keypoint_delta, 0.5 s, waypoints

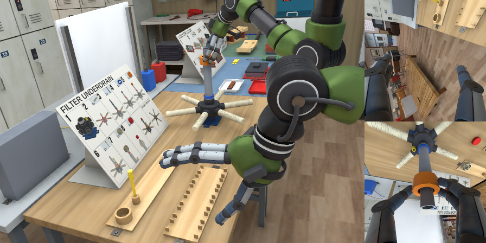R 63 318 1147, -47 88 -5, 8 -1 -100, 45, tips 0 -30 145, 12 32 146, -12 31 147. L -8 344 418, -81 56 17, 55 83 -12, 126, tips 0 75 145, 12 -74 147, -12 -74 147. Base. Camera 590, -4 45 89, 100 10 0

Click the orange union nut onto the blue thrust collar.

R501595499501500486498501515t500523493i500478494m500479494 L500500500i500500500m500500500 B500500500
